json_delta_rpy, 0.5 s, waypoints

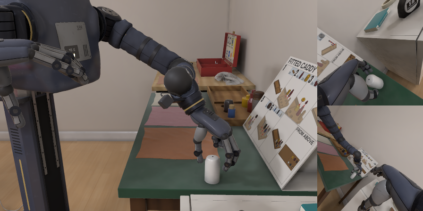R 359 -342 1032, 29 41 -87, 50 71 50, 96, tips 15 -12 123, 21 106 124, 4 106 125, -13 107 122, -28 104 102. L 557 -36 805, 0 0 -100, -100 8 0, 53, tips 15 -13 124, 24 -81 125, 6 -81 125, -10 -40 66, -21 -39 59. Base. Camera 715 -664 1150, -42 86 -29, 90 43 -3

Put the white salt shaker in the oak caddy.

{"right": {"position": {"x": 0.0, "y": 0.1, "z": 0.0}}, "left": {"position": {"x": 0.0, "y": -0.1, "z": 0.0}, "grip": 0.39, "thumb": {"thumb_x": 0.1, "thumb_y": -7.8, "thumb_z": 0.0}, "index": {"index_x": 0.0, "index_y": 9.1, "index_z": 0.0}, "middle": {"middle_x": 0.0, "middle_y": 9.2, "middle_z": 0.0}, "ring": {"ring_x": 0.0, "ring_y": 0.0, "ring_z": 0.2}, "little": {"little_x": -0.1, "little_y": -0.1, "little_z": -0.3}}, "base": {"forward": 0.0, "left": 0.1, "turn_left": 0.0}}
